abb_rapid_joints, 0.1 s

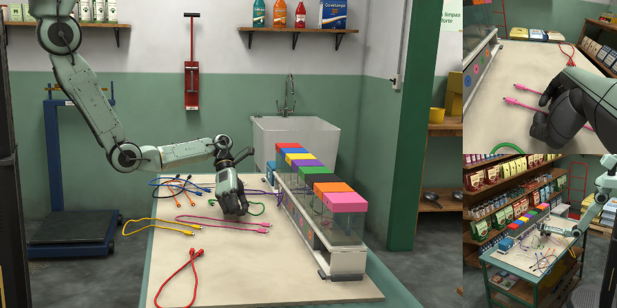R joints -3 19 77 -45 -102 134, 611 -145 39, 36 -30 -88, -63 -78 0, 4, tips 22 39 129, 24 73 131, 8 52 89, -14 48 80. Torso joints 746. Base. Camera 31 -1440 595, 37 90 -24, 93 -37 2
MoveAbsJ [-3.2,19.4,77.4,-45.5,-102.4,133.8], vmax, fine, tool0;
g_MoveTo 4.4;
Set_thumb [22.4,39.1,128.9];
Set_index [24.1,73.0,130.5];
Set_middle [8.0,52.2,89.5];
Set_ring [-13.5,48.5,79.8];
Set_torso [745.7];
Set_base [0.0,0.0,0.0];

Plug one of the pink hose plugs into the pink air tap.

MoveAbsJ [-0.7,21.7,73.1,-45.3,-98.8,133.1], vmax, fine, tool0;
g_MoveTo 4.0;
Set_thumb [22.4,39.2,128.6];
Set_index [23.8,72.4,130.1];
Set_middle [7.2,52.2,89.6];
Set_ring [-13.5,48.6,79.4];
Set_base [0.2,0.0,0.0];
